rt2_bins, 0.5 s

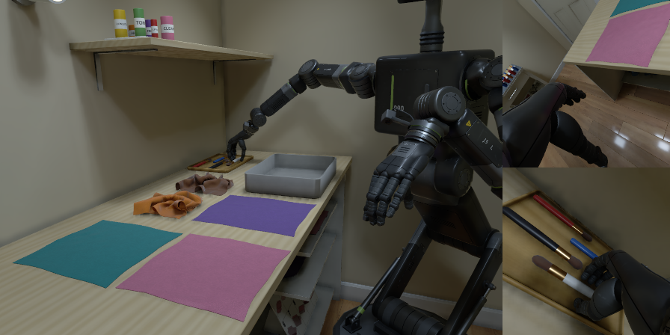R 229 -798 822, 0 0 -100, 59 -81 0, 33, tips 15 23 125, 21 71 125, 4 71 125, -12 72 122, -28 74 109. L 473 247 933, 0 0 -100, -100 0 0, 96, tips 15 12 123, 21 -106 124, 4 -106 125, -13 -107 122, -28 -104 102. Base. Camera 1060 687 1191, -51 -83 -24, -85 53 -2

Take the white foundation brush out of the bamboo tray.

0 128 128 128 128 128 128 196 128 133 128 128 125 129 128 124 128 128 124 128 128 124 128 128 128 128 128 128 128 0 128 128 128 128 128 128 128 128 128 128 128 128 128 128 128 128 128 128
